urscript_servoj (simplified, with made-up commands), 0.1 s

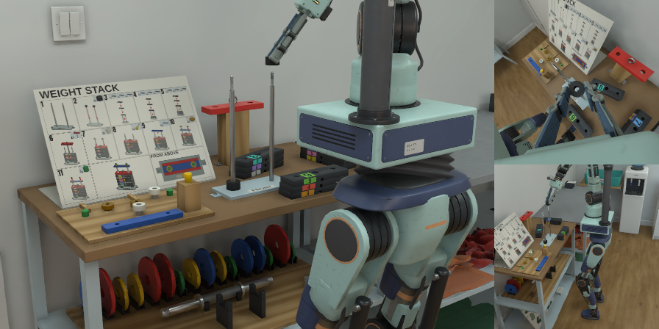R joints 39 5 11 127 43 55 -115, 419 -29 333, 29 49 -82, 86 -51 0, 35. Torso joints 429. Base. Camera -869 951 502, 79 -55 -27, -57 -82 0
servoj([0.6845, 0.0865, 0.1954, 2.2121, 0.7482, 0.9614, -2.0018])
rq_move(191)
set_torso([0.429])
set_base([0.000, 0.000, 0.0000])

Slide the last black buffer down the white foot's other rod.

servoj([0.6816, 0.1286, 0.1971, 2.2370, 0.7739, 0.9086, -2.0504])
rq_move(255)
